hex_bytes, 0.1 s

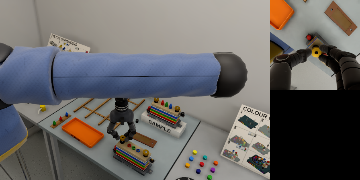R -6 810 778, 4 100 0, 99 -4 10, 19, tips 0 -20 176, 15 21 178, -15 21 178. Base. Camera 948, 4 56 83, 100 -7 0

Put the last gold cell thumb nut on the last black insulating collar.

8007FB81F800800800F89800800800800800800800800800800800800
